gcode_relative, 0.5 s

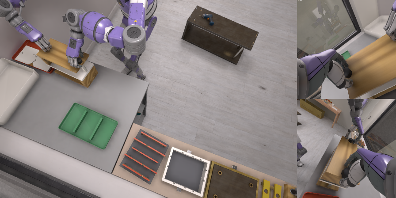R 551 -74 987, -1 0 -100, -12 99 0, 44, tips 15 17 125, 21 76 125, 4 76 125, -13 76 122. L 488 140 986, 0 0 -100, -94 -33 0, 43, tips 15 -18 124, 21 -76 125, 4 -76 125, -13 -77 122. Base. Camera 621 741 1721, -28 -22 -94, -67 74 3

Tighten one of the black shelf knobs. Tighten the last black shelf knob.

T1 G91 G1 X0.0 Y0.0 Z0.0 A-0.2 B-0.6 C-0.4 S23.8
T1 M100 (thumb) 0.2 12.4 0.1
T1 M100 (index) -0.1 -13.1 -0.2
T1 M100 (middle) 0.0 -12.3 0.0
T1 M100 (ring) 0.0 -12.3 0.0
T2 G91 G1 X-0.2 Y0.1 Z0.5 A0.0 B0.0 C0.0 S25.2
T2 M100 (thumb) -0.1 -11.7 -0.1
T2 M100 (index) 0.0 11.1 0.0
T2 M100 (middle) 0.0 12.5 0.0
T2 M100 (ring) 0.0 12.0 0.0
